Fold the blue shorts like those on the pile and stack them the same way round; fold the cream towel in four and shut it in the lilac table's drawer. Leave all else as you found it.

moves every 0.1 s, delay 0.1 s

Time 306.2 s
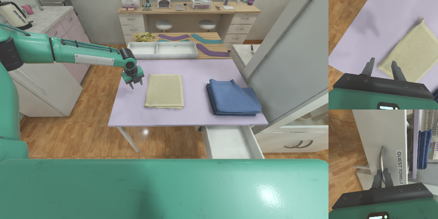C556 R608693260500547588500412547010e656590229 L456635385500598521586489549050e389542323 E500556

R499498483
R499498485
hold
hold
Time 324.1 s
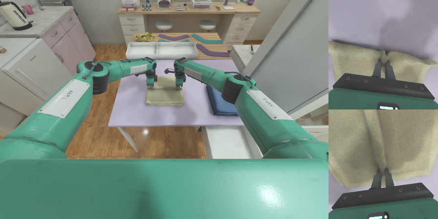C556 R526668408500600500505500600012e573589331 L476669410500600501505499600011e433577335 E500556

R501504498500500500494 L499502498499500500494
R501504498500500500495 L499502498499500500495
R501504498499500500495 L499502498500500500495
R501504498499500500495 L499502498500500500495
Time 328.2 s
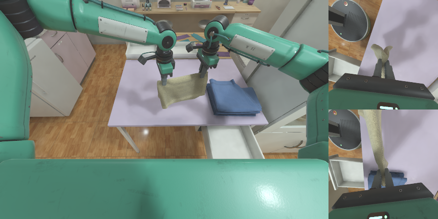C556 R548606372499600500475500597010e622561316 L499606359500600500475499597009e416522328 E500556

hold
hold
hold
hold
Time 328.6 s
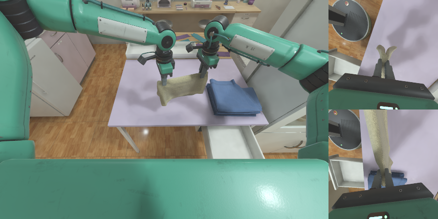C556 R548606372499600500475500597010e622561316 L499606359501600500475500597009e416523328 E500556

L499499499
hold
hold
hold
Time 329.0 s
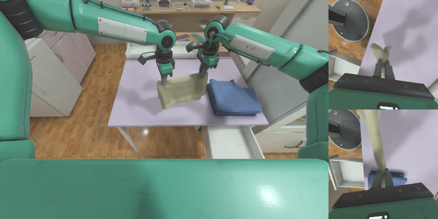C556 R548606372499600500475500597010e622561316 L499606359501600500475500597009e416523328 E500556

hold
hold
hold
hold
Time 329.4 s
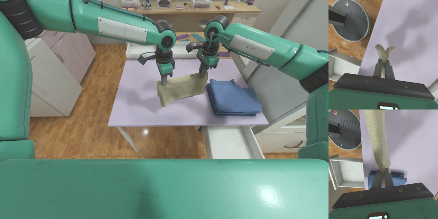C556 R548606372499600500475500597010e622561316 L499606359501600500475500597009e416523328 E500556

hold
hold
hold
hold
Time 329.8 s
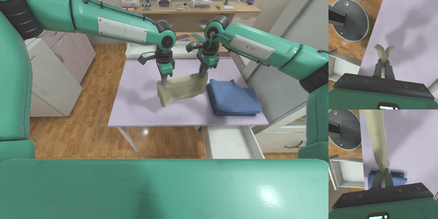C556 R548606372499600500475500597010e622561316 L499606359501600500475500597009e416523328 E500556

B497494496
B491483488
B485470480
B479460473
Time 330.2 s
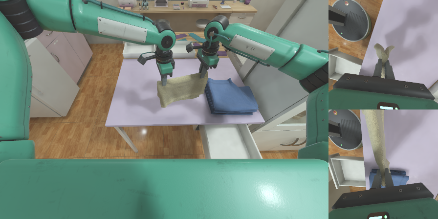C557 R549606371500600499475501597010e625560314 L500606359502600500475501597009e419522327 E500556

B475452467
B472447463
B471446462
B471446463
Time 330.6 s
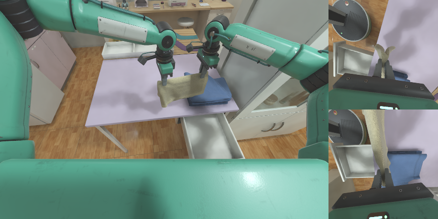C556 R548606372499600500475500597010e622561315 L499606359500600500474500597009e416522327 E500556

R498499499500500499500 B473450465
B477456468
B481465474
B487475482
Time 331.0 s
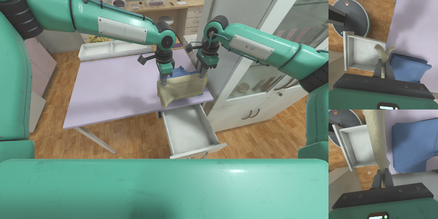C556 R547606372499600500474500597010e620561317 L499606359500600500474500597009e414523328 E500556

B493487491
hold
hold
hold
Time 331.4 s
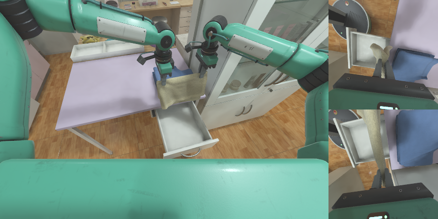C556 R547606372500600499474501597010e621561316 L499606360501600500474501596009e416523328 E500556

hold
hold
hold
hold
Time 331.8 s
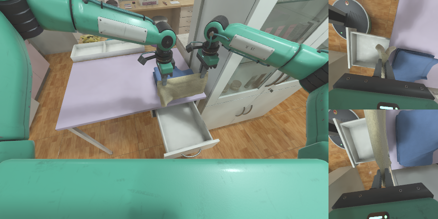C556 R548606372500600500474500597010e621561316 L499606359500600500474500597009e416523328 E500556

hold
L498499499500500500500
hold
hold
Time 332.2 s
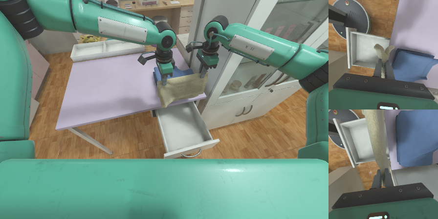C556 R548606372500600500474500597010e622561316 L499606359501600500473500596009e416522328 E500556

hold
hold
hold
hold
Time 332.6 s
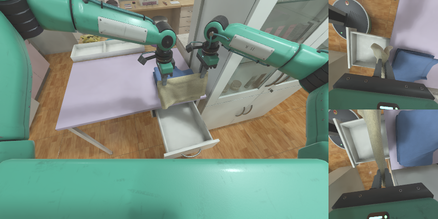C556 R548606372500600500474500597010e622561316 L499606359501600500473500596009e416522328 E500556

hold
hold
hold
hold
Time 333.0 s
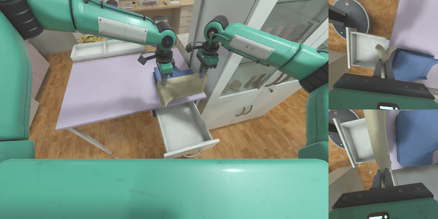C556 R548606372500600500474500597010e622561316 L499606359501600500473500596009e416522328 E500556

hold
hold
hold
hold
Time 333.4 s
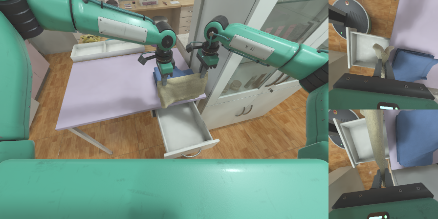C556 R548606372500600500474500597010e622561316 L499606359501600500473500596009e416522328 E500556

hold
hold
hold
hold
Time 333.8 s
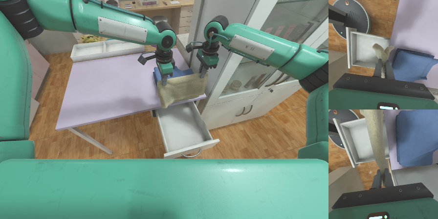C556 R548606372500600500474500597010e622561316 L499606359501600500473500596009e416522328 E500556

hold
hold
hold
hold
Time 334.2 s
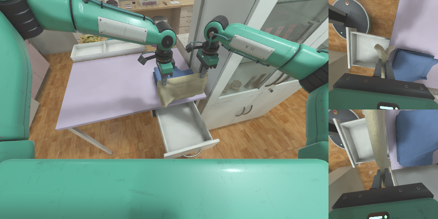C556 R548606372500600500474500597010e622561316 L499606359501600500473500596009e416522328 E500556

hold
hold
hold
hold
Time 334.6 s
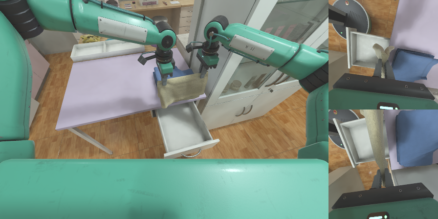C556 R548606372500600500474500597010e622561316 L499606359501600500473500596009e416522328 E500556

hold
hold
hold
hold
